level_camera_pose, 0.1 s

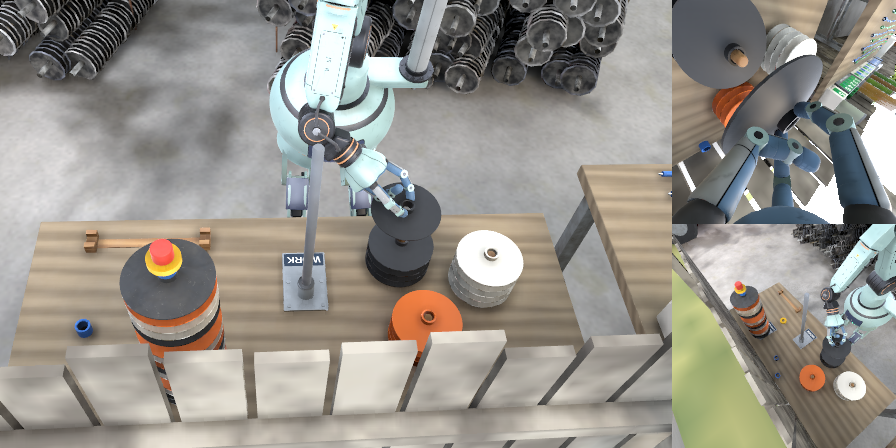R 212 1101 872, 74 61 -28, 57 -79 -22, 34, tips 0 28 102, 22 9 150, -21 8 149. Base. Camera 1335, 6 80 59, 100 -7 0
R553775468574561472557421478034t500500500i500500500m500500500 B500500500

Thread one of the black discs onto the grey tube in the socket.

R552763465574561472557421478019t500500499i489498497m510499497
